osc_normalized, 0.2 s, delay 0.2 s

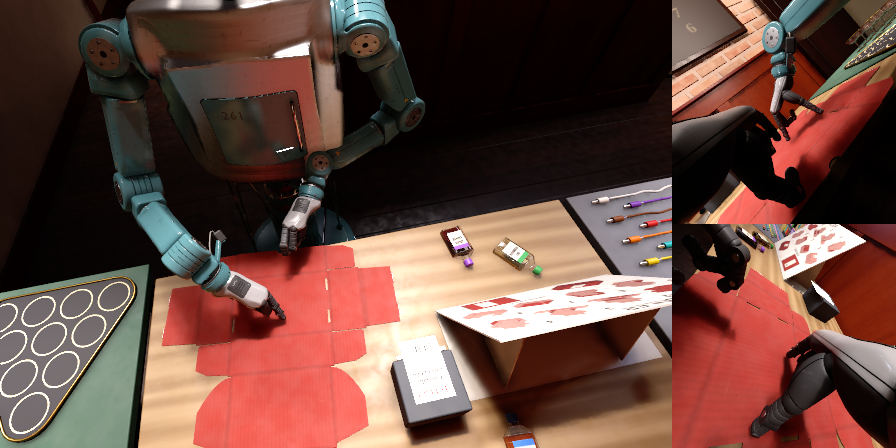R 450 -43 24, 0 0 -100, 47 88 0, 72, tips 15 -12 123, 15 105 124, 6 44 75. L 322 37 44, 52 -20 -83, -78 30 -55, 30, tips 16 -16 107, 16 -78 107, 6 -44 74. Base. Camera 785 153 808, -57 0 -82, 8 100 -6

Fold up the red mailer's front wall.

[0.001, 0.001, -0.069, 0.000, 0.000, 0.000, -0.49, 0.000, 0.000, 0.000, 0.000, 0.000, 0.000, 0.000, 0.000, 0.000, -0.023, -0.023, -0.062, 0.026, 0.067, -0.013, 0.37, 0.000, 0.000, 0.000, 0.000, 0.000, 0.000, 0.000, 0.000, 0.000, 0.000, 0.000, 0.000]
